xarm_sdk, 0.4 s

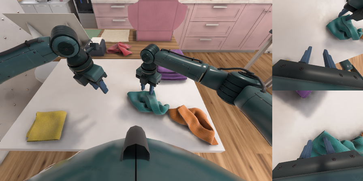R 517 -57 826, -1 -1 -100, -62 -78 1, 38. L 424 140 941, 13 -18 -98, -52 -85 8, 39. Base. Head 0 49. Camera 107 0 1288, 66 0 -75, 0 -100 0
right.set_servo_cartesian([516.8, -57.2, 825.9, 179.2, 0.1, -38.6])
right.set_gripper_position(295)
left.set_servo_cartesian([424.3, 140.4, 940.8, 175.1, -11.7, -30.3])
left.set_gripper_position(302)
base.move(0.0, 0.0, 0.0)
head.move(-0.1, 48.8)

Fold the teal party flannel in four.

right.set_servo_cartesian([516.6, -57.7, 818.7, 179.3, 0.1, -38.6])
right.set_gripper_position(256)
base.move(-0.1, 0.2, 0.0)
